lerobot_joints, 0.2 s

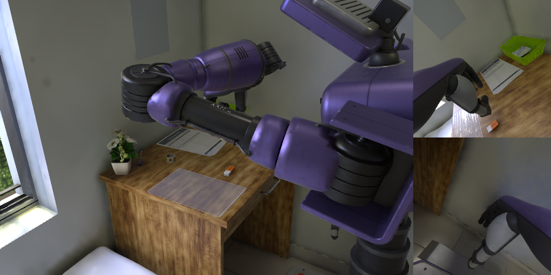R joints -35 1 -31 142 -59 -109 98, 204 -329 466, 0 0 -100, 3 -100 0, 118, tips 16 -21 214, 37 123 219, 7 123 219, -22 124 213, -48 128 191. L joints 112 10 -85 119 59 -99 102, 632 -93 922, 12 -6 -99, -99 7 -12, 19, tips 29 -49 196, 29 -113 198, 11 -76 130, -17 -70 116, -37 -68 105. Torso joints 256. Camera -24 1036 1445, 50 -76 -41, -84 -54 -2
{"right_j1.pos": -34.7, "right_j2.pos": 0.9, "right_j3.pos": -30.9, "right_j4.pos": 142.4, "right_j5.pos": -58.6, "right_j6.pos": -108.8, "right_j7.pos": 97.9, "right_grip.pos": 70, "right_thumb_x.pos": 15.8, "right_thumb_y.pos": -21.3, "right_thumb_z.pos": 214.1, "right_index_x.pos": 36.6, "right_index_y.pos": 122.9, "right_index_z.pos": 219.2, "right_middle_x.pos": 7.2, "right_middle_y.pos": 123.3, "right_middle_z.pos": 219.5, "right_ring_x.pos": -21.7, "right_ring_y.pos": 124.2, "right_ring_z.pos": 212.8, "right_little_x.pos": -48.2, "right_little_y.pos": 128.1, "right_little_z.pos": 191.3, "left_j1.pos": 112.0, "left_j2.pos": 10.2, "left_j3.pos": -85.5, "left_j4.pos": 119.1, "left_j5.pos": 59.0, "left_j6.pos": -98.8, "left_j7.pos": 102.5, "left_grip.pos": 12, "left_thumb_x.pos": 28.9, "left_thumb_y.pos": -48.6, "left_thumb_z.pos": 195.7, "left_index_x.pos": 29.5, "left_index_y.pos": -112.5, "left_index_z.pos": 197.9, "left_middle_x.pos": 11.0, "left_middle_y.pos": -75.8, "left_middle_z.pos": 129.9, "left_ring_x.pos": -17.3, "left_ring_y.pos": -70.2, "left_ring_z.pos": 115.5, "left_little_x.pos": -37.1, "left_little_y.pos": -68.2, "left_little_z.pos": 104.7, "t1.pos": 256.1}

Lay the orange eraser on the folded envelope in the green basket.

{"right_j1.pos": -34.7, "right_j2.pos": 0.9, "right_j3.pos": -30.9, "right_j4.pos": 142.6, "right_j5.pos": -58.7, "right_j6.pos": -108.9, "right_j7.pos": 97.8, "right_grip.pos": 70, "right_thumb_x.pos": 15.7, "right_thumb_y.pos": -21.5, "right_thumb_z.pos": 214.6, "right_index_x.pos": 36.5, "right_index_y.pos": 123.6, "right_index_z.pos": 219.7, "right_middle_x.pos": 7.2, "right_middle_y.pos": 123.5, "right_middle_z.pos": 219.5, "right_ring_x.pos": -21.8, "right_ring_y.pos": 124.3, "right_ring_z.pos": 212.8, "right_little_x.pos": -48.2, "right_little_y.pos": 128.0, "right_little_z.pos": 191.3, "left_j1.pos": 112.6, "left_j2.pos": 10.7, "left_j3.pos": -85.1, "left_j4.pos": 120.4, "left_j5.pos": 61.8, "left_j6.pos": -101.4, "left_j7.pos": 104.6, "left_grip.pos": 6, "left_thumb_x.pos": 29.9, "left_thumb_y.pos": -58.6, "left_thumb_z.pos": 193.7, "left_index_x.pos": 30.5, "left_index_y.pos": -104.5, "left_index_z.pos": 194.9, "left_middle_x.pos": 11.0, "left_middle_y.pos": -75.8, "left_middle_z.pos": 126.9, "left_ring_x.pos": -17.3, "left_ring_y.pos": -71.2, "left_ring_z.pos": 112.5, "left_little_x.pos": -37.1, "left_little_y.pos": -69.2, "left_little_z.pos": 101.7, "t1.pos": 254.9}
